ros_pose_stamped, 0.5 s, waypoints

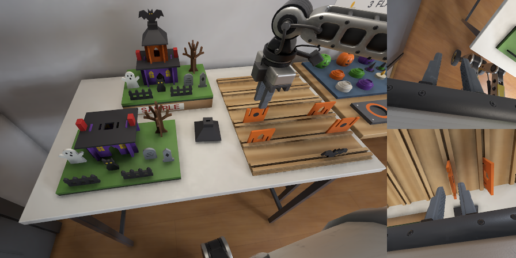R 428 -320 102, 0 0 -100, -99 15 0, 24. L 329 402 167, 0 -1 -100, 17 -98 1, 34. Base. Head -17 50. Camera 114 -22 438, 61 -19 -77, -29 -96 0
right_pose: {position: {x: 0.4284, y: -0.3199, z: 0.1018}, orientation: {x: -0.652, y: 0.759, z: -0.002, w: 0.000}}
right_gripper: {position: 0.0241}
left_pose: {position: {x: 0.3291, y: 0.4019, z: 0.1670}, orientation: {x: 0.996, y: 0.087, z: 0.000, w: 0.003}}
left_gripper: {position: 0.0342}
base: {forward: 0.0000, left: 0.0000, turn_left: 0.000}
head: {pan: -0.296, tilt: 0.874}

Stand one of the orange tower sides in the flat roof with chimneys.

right_pose: {position: {x: 0.4280, y: -0.3198, z: 0.0631}, orientation: {x: -0.652, y: 0.759, z: -0.002, w: 0.000}}
left_pose: {position: {x: 0.3293, y: 0.4017, z: 0.1670}, orientation: {x: 0.996, y: 0.087, z: -0.001, w: 0.003}}
